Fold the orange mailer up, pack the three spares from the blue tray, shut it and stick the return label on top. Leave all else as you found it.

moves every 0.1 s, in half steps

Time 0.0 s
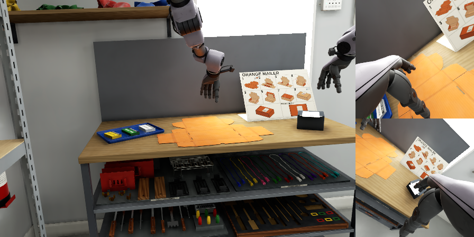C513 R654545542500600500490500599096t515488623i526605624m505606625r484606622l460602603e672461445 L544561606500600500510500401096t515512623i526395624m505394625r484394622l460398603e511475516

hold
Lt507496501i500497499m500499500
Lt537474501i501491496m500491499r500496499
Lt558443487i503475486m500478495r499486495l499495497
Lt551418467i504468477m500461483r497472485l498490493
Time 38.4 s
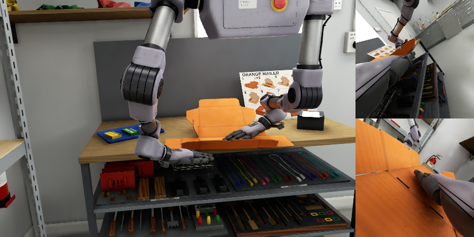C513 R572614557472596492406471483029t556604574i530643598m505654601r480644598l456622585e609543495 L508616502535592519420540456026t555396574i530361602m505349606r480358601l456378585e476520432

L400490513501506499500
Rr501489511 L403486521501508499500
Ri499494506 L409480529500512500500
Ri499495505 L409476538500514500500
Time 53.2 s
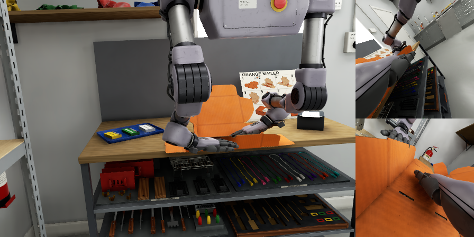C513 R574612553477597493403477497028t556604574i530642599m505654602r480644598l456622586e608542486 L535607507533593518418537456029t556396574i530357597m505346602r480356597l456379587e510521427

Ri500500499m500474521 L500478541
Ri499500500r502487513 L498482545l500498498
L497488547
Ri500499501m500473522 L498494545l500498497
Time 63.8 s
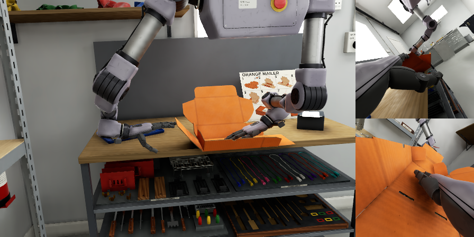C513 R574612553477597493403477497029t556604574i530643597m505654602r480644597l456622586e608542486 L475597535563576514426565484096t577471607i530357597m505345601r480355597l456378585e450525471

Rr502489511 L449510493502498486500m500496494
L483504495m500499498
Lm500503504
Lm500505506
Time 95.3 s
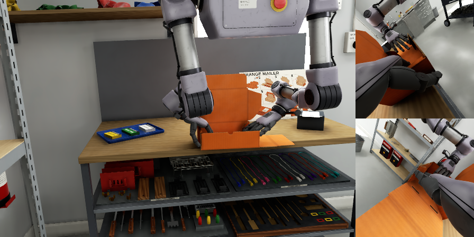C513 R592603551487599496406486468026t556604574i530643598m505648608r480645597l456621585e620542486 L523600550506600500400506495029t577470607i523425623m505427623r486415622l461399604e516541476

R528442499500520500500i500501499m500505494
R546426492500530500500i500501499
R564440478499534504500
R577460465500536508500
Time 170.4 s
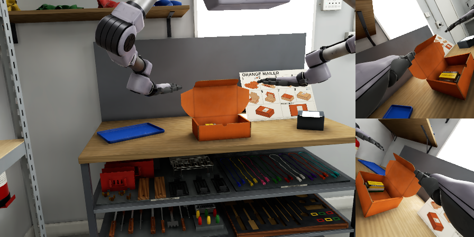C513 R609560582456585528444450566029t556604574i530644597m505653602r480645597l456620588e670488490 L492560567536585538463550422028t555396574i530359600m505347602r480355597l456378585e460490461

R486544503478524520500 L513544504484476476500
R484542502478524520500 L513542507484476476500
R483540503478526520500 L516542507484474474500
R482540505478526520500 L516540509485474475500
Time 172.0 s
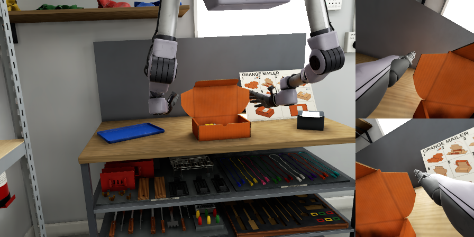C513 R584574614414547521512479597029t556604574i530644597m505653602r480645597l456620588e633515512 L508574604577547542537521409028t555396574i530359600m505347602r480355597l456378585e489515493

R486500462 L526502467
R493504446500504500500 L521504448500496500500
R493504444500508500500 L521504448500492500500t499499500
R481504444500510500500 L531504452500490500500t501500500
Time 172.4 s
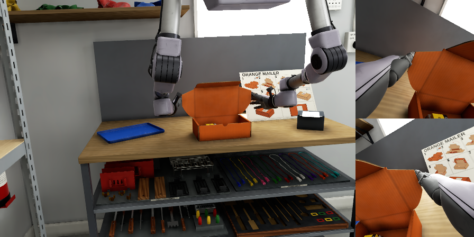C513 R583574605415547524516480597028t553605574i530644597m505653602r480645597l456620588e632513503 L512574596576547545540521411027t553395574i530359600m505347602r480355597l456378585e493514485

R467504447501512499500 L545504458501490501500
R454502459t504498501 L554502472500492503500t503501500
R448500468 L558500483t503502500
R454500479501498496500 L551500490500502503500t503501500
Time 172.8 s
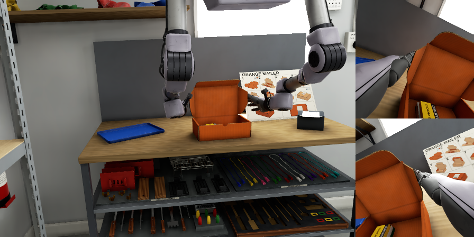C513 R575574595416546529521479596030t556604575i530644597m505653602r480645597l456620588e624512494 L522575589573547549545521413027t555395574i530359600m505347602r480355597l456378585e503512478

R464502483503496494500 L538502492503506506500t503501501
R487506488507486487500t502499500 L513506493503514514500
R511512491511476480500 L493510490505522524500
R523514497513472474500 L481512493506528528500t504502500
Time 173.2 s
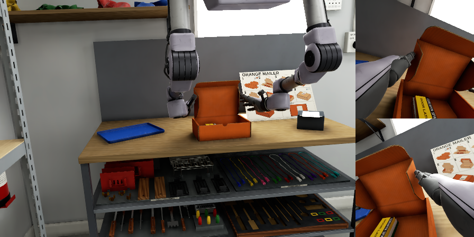C513 R571575593417551525514475596029t555604575i530644597m505653602r480645597l456620588e622512493 L526575587573551545538525411027t554396575i530359600m505347602r480355597l456378585e505512478

R524512498513472474500 L477512492508530529500
R523510499515470476500 L477512492508530529500t504502500
R524510501516470474500t503499500 L479510494508528529500t503501500
R521510504518472475500 L479508499511528527500
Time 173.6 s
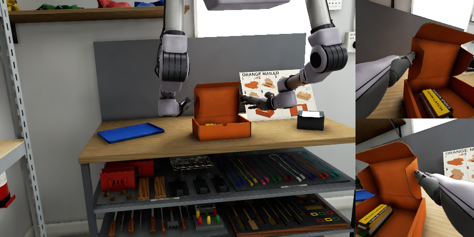C513 R576578592423562515489464593029t555604575i530644597m505653602r480645597l456620588e628513497 L521578585570563534513536408028t555396574i530359600m505347602r480355597l456378585e497513480

R520508505519472477500 L477508501512530525500
R517506508519472480500 L479506502512528525500t503501500
R517506508518472481500 L483506503513528526500t503501500i500498497
R517504508519472480500 L483506503513528524500
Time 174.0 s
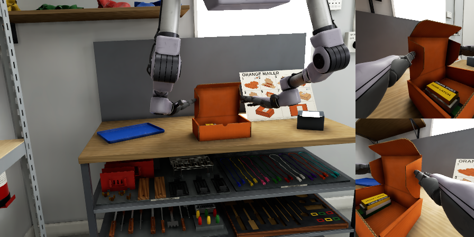C513 R581580594432573509462455581030t556604575i530644597m505653602r480645597l456620588e633513503 L516580585563573526484545412028t556396574i530359599m505347602r480355597l456378585e491514485

R516504509519470480500 L483504506515530525500t503501500i500498496
R513506507521470481500 L486506503516530524500i500498496
R510508504522472482500 L490508502518528522500i500498495
R509508503525472482500i500499500 L492510500519528524500t502501500i500498495
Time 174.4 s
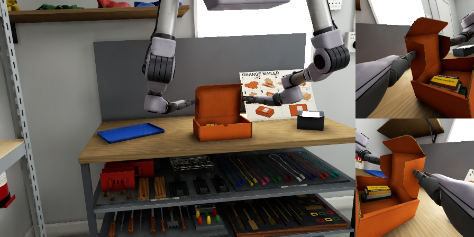C513 R585581595440580508441450563031t558603574i530644596m505653602r480645597l456620588e636514509 L512581586556580523459551424030t558397574i530357598m505347602r480355597l456378585e486514490

R507510504525472482500 L493508502519528524500
R507514501526476484500i500498502 L493512499522524523500t499500500i500498496
R506518497531482482500t499500499 L493518496526520525500t498499500i500499499
R507524493533486482500t499501499i500499502 L494524492526516525500i500500501
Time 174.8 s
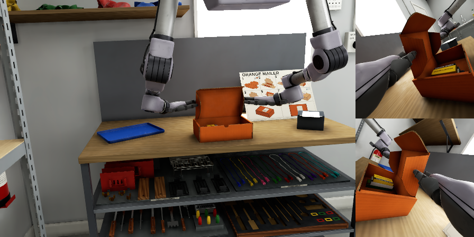C513 R587583596448584515426447541031t558603574i530644595m505653602r480645597l456620588e637514513 L510584586547584528439554442031t559397574i531355593m505347602r480355597l456378585e485515493

R507530490532488484500t497501500 L494528489526512525500
R505536489531492485500t499500500i500498503 L495536487525508523500t497499500i500502503
R505542486526494487500t496501500i500497504 L497540486522504521500t498499500i500502503
R503530489515498490500t497501500i500496505 L500530489515500514500t497499500i500502504
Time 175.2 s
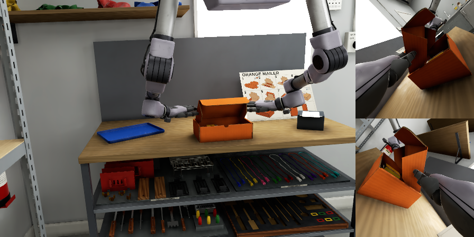C513 R589590595454583530419447524032t558603574i531646594m505653602r480645597l456621588e636514513 L508590584536584541427553456031t558397574i531355593m505347602r480355597l456378585e485515493

R498514496505500494500t494502500 Lt496498500i500503504
Rt493502501 Li499504505
Rt494502501i499495506l500500499 Lt495498500i500503504
R497504500503502497500t498501500 L501504501500500503500t498499500i500502503
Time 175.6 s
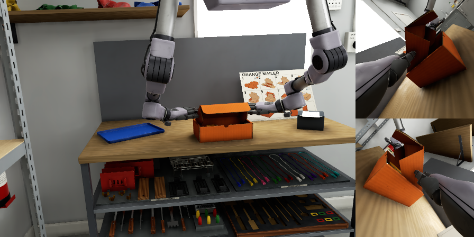C513 R589591594455583532418447521030t555604575i530645595m505653602r480645597l456620588e636514513 L508591584535583543426553458030t557396574i530356595m505347602r480355597l456378585e485515493

R497508503510502498500t497501500i499495506l500500499 L500508503510498504500t498499500
R497514503517502500500t499501500i499495506l499503496 L500512503517498505500i499504505
R497512500514502500500 L501510501513498504500
R497506500 Li499504505
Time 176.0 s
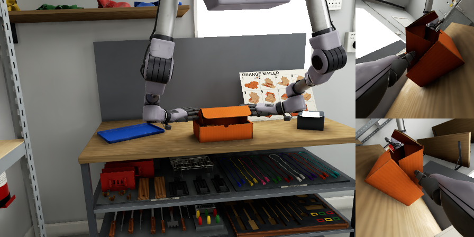C513 R589592595454579540419444516029t555604575i530643597m505653602r480645597l456619589e636514514 L508593584534579550425555463030t557396574i530356596m505347602r480355597l456378585e485515494

Ri499496504
Li499504505
R501502499t499501499 L500504500t497499501
R521492495 L497504500
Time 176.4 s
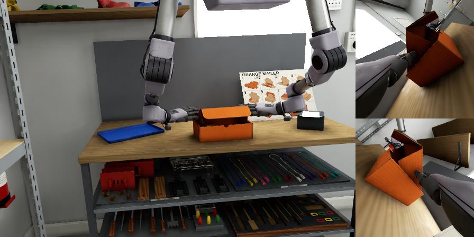C513 R590592595454579540419444516028t555604574i530641599m505653602r480645597l456620588e637514514 L508593584534579551426556463030t557397574i530356597m505347602r480355597l456378585e485515494

R544482489497504497500 L494504500
R561480464492506500500t501500500i500500499 L496504499t495499500
R566484439486510506500i500503497 Lt496499500
R567486423482512508500 Lt495498500
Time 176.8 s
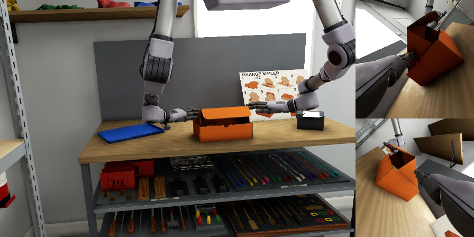C513 R603588586454581536421444525028t556604574i530642598m505653602r480645597l456620588e647509507 L507593584534579550426555463029t555397575i530357598m505347602r480355597l456378585e484515494

R563486422482510508500t498500501 Lt499499500i500502502
R540482425486506506500t500499501i500501499
R516476425490502505500
R485472425494496503500t501500500 Lt501500499
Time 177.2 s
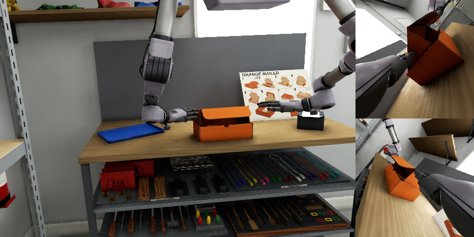C513 R609584569453583530424444533030t555604575i530643597m505653602r480645597l456620588e659500496 L507593584534579550426555463028t555396575i530358598m505347602r480355597l456378585e484515494

R464468425499492501500
R453466425500490500500 Lt501501499i500502501
R451464424500490500500
R450466431500490500500t501500500
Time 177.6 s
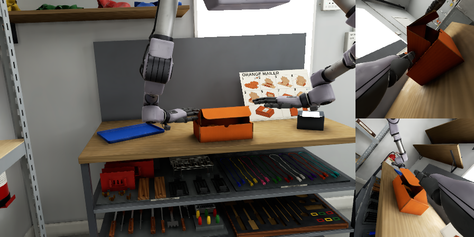C513 R599577553451583527421445528029t556604574i530643597m505653602r480645597l456620588e658493483 L507593584534580550426555462029t556397574i530358598m505347602r480355597l456378585e484515494

R444470439499490501500 Li500501501
R426480468499490501500 L500500500501500501500i500500501
R411490498500492500500 Lt500499501
R397494516500492500500t498501500
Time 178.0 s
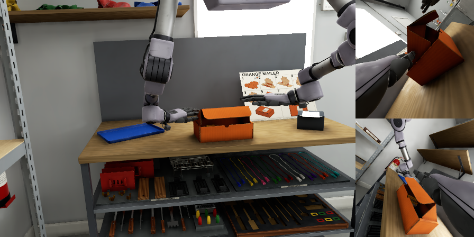C513 R582573548449583524420444523030t557603574i530643597m505653602r480645597l456620588e644494473 L507593584533580551426555462029t556396574i530357597m505347602r480355597l456378585e484515494

R406494515499492501500 Lt499499501
R441496510499494501500 Lt499500500
Rt501500500
Lt501500500
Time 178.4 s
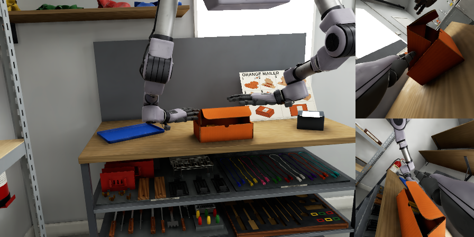C513 R572572549448583521419444520029t557604574i530643597m505653602r480645597l456620588e627499472 L507593584533580551425555462029t557397574i530357598m505347602r480355597l456378585e484515494

Lt498499500
Rt499500500 L500502500t499499500
Lt501500500
R501500499t498501500 Lt501500500
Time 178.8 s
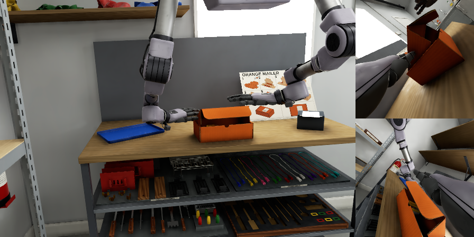C513 R572572549448583521420444520030t557603574i530643597m505653602r480645597l456620588e628499472 L507593584533579551426555462029t556396574i530357597m505347602r480355597l456378585e484515494

hold
R501500499 Lt499500500
Rt499500500 Lt497499500i500500501
hold
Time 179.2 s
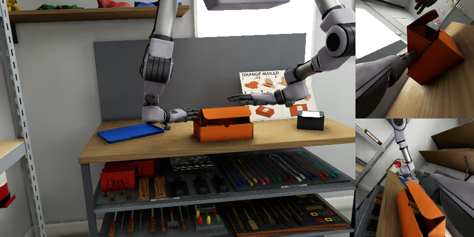C513 R572572549448583521420444520029t555604574i530643597m505653602r480645597l456620588e628499472 L507593584533579551426555462029t555396574i530356596m505347602r480355597l456378585e484515494

Lt496499500i500501501
Rt501500500i500498502 Lt501500500i499503503
Li499504505
Li500501501
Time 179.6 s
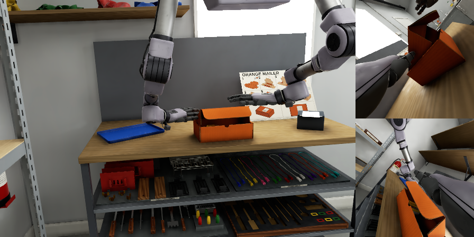C513 R572572549448583521420444520028t556604574i530641599m505653602r480645597l456621588e628499472 L507593584534579551426556463029t556396574i530357597m505347602r480355597l456378585e484515494

Ri500498502
Li500500499
Ri500498502 Li499504504
Ri500498502 Li500501499
Ri500498502 Li499504503
Ri500498502 Li500500497
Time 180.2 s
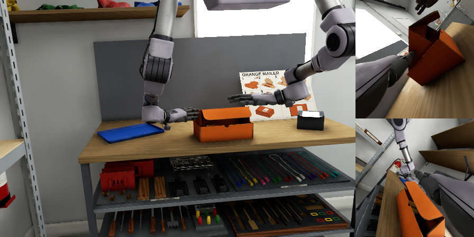C513 R572572549448583521420444520027t556604574i530639602m505653602r480645597l456621587e628499472 L507593584534579551426556463028t556396574i530358599m505347602r480355597l456378585e484515494

Ri500498502
Ri500498502 Li500499495
Ri500498502 Li500500498
Ri500498502 Li500499498
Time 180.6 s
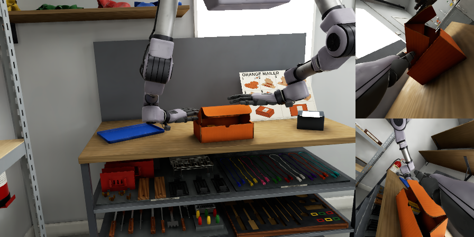C513 R572572549448583521420444520026t556604574i529636604m505653602r480645597l456621587e628499472 L507593584533580551426555462028t556396574i530358595m505347602r480355597l456378585e484515494

Ri500498502
Ri500498502 Li500499500
Ri500498502
Ri500498502
Ri500498502
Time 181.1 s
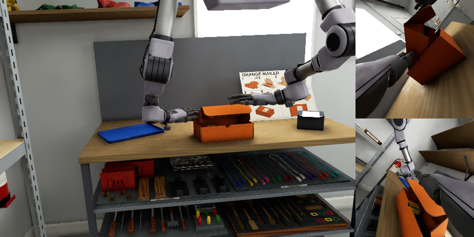C513 R572572549448583521420444520024t556604574i529633607m505653602r480645597l456621587e628499472 L507593584533580551425555462029t556396574i530356594m505347602r480355597l456378585e484515494

Ri500498502 Li500501502
Ri500498502
Ri500498502
Ri500498502 Li500501502
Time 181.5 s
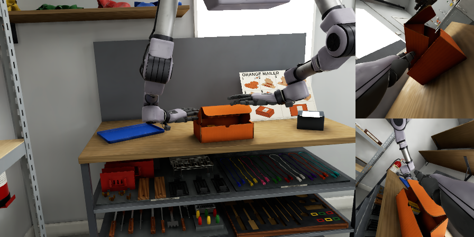C513 R572572549448583521420444520023t556604574i529631610m505653602r480645597l456621587e628499472 L507593584533579551426555463029t556396574i530356595m505347602r480355597l456378585e484515494

Ri500498502 Li500501503
Ri500498502
Ri500498502
Ri500498502 Li499504505
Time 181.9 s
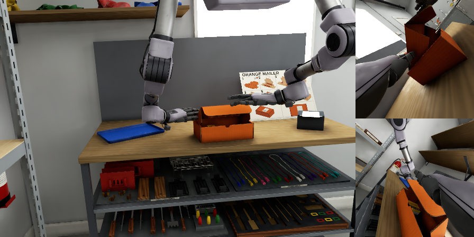C513 R572572549448583521420444520022t556604574i529629611m505653602r480645597l456621587e628499472 L507593584534579551426555463030t556396574i531354594m505347602r480355597l456378585e484515494

R499502499i500497502
R496504502i500497502 Li499504505
R494504503500498500500
R493504504i500498502
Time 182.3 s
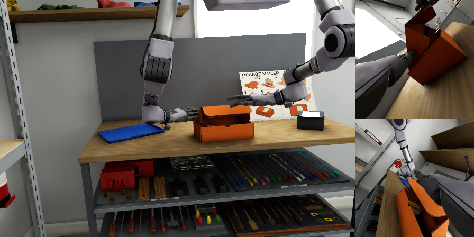C513 R571573550448583521419444519020t556604574i528625614m505653602r480645597l456621587e627500472 L507593584534579551426556463030t556396574i530355596m505347602r480355597l456378585e484515494

R493504504 Li499504504
R493506504
R496506504500498500500i500496503
R494504503i499495503
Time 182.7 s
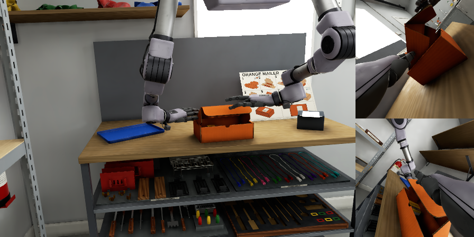C513 R570574551448583521419444519018t556604574i528621617m505653602r480645597l456621587e625501474 L507593584534579551426555462029t556396574i530357597m505347602r480355597l456378585e484515494

R493504504
R493504504
R493504504500498500500i500497502
R494506503i500497502
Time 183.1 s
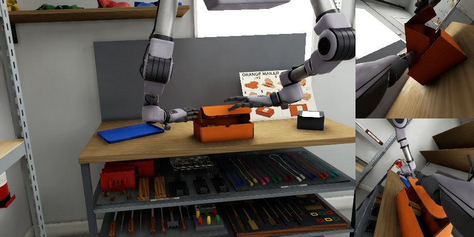C513 R569575551447583520419444518016t556604574i527617619m505653602r480645597l456621587e623502475 L507593584534579551426555462029t556396574i530357597m505347602r480355597l456378585e484515494

R495512511i500496502
R494522524i500496502 Li500502502
R494524536
R495522537
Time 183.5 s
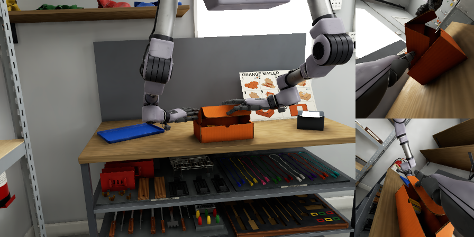C513 R567579557447582520419444518014t556604574i527613621m505653602r480645597l456621587e622506480 L507593584533579551426555462028t556396574i530357597m505347602r480355597l456378585e484515494

R497516530i500497501
Ri500496502 Li500502503
Li500501502
Ri500499501
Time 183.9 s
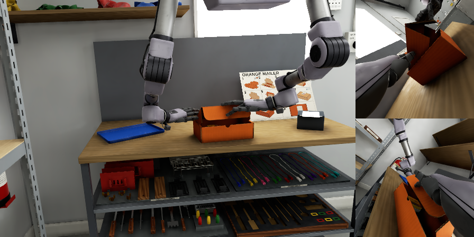C513 R567581560447582520419444518013t556604574i526610623m505653602r480645597l456622586e621508484 L507593584533579551426555462029t556396574i530356597m505347602r480355597l456378585e484515494

Ri500499501
R501502501i500498501 L492494503497502503500
R502502504 L473478511496504504500
R503500506 L465466525490508507500i500501501
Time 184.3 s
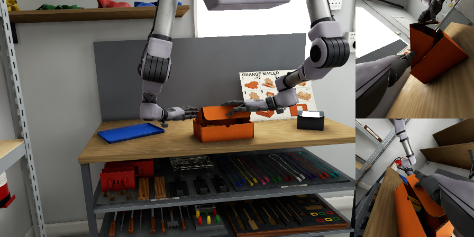C513 R567581560447582520419444518013t556604574i526610623m505653602r480645597l456622586e621508484 L504590585533581548424553463028t556396574i530358599m505347602r480355597l456378585e483514494

R502500504 L467462543482514513500i500499499
L480472559479518516500i500499498
L495484569481520518500
L512500577486520517500
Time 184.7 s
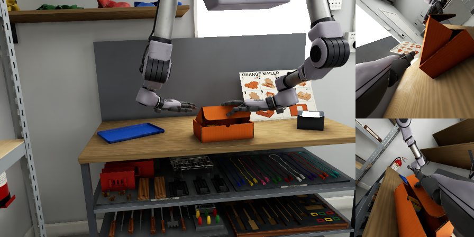C513 R567581560447582520419444518012t556604574i526610623m505653602r480645597l456622586e622508484 L500585598528590532414538467028t556396574i530357597m505347601r480355597l456378585e483515505

L532514585492522517500
L549522585495522517500
L560524576496520516500
L572528555496514513500
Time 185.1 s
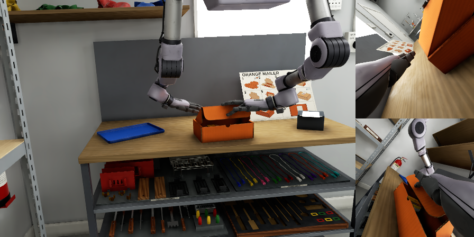C513 R567581560447583520419444518012t556604574i526610623m505653602r480645597l456622586e622508484 L511590614522594525406527480029t556396574i530357597m505347601r480355597l456378585e494515530

L584532527497508509500
L592534510500506506500
L588534503499504504500
Ri500498501 L566528497
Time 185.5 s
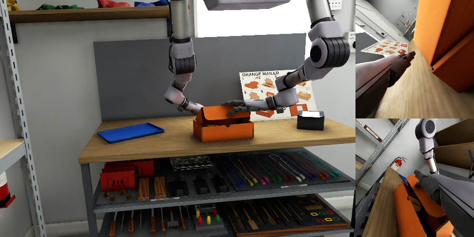C513 R567581560447583520419444518012t556604574i526609623m505653602r480645597l456622586e622508484 L527597617519595523404523483029t556396574i530357597m505347601r480355597l456378585e506512539

L541520486
R497504509 L519512482501500501500
R494508524i500497501 L507506490
R494514533
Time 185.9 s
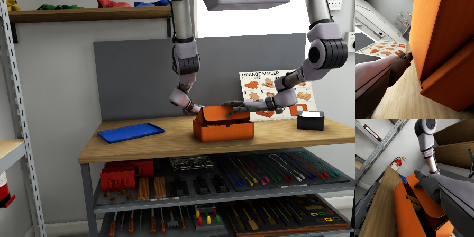C513 R567582563447582520419444517011t556604574i526607624m505654601r480645597l456622586e621509486 L533600614518596523404522483028t553395574i530357597m505347601r480355597l456378585e510512538

R495522528i500499500
R499530513i500502499m500498503
R500534500i500504499
R501528496i500505498 Lt505502500
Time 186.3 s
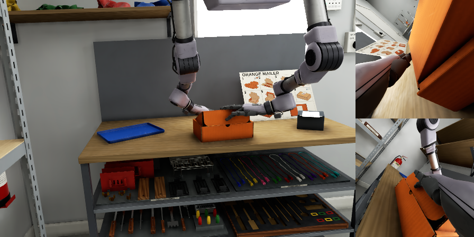C513 R567587565447582521419444517012t556604574i526608623m505654601r480645597l456622586e621511491 L533600615518596523404522483027t551394574i530357597m505347601r480355597l456378585e510512538

R500516500 Lt506502500
Ri500497501m500499501 Lt508503500
Ri500495502 Lt509503500
L501500496
